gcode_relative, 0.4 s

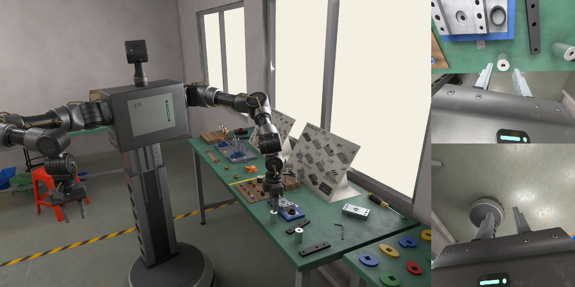R 365 -432 217, 0 0 -100, -17 -98 0, 41. L 622 291 88, -1 0 -100, 88 -48 -1, 43. Base. Camera 1413 -482 810, -79 50 -36, 56 83 -7

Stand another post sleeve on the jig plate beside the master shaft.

T2 G91 G1 X-0.1 Y0.5 Z-5.0
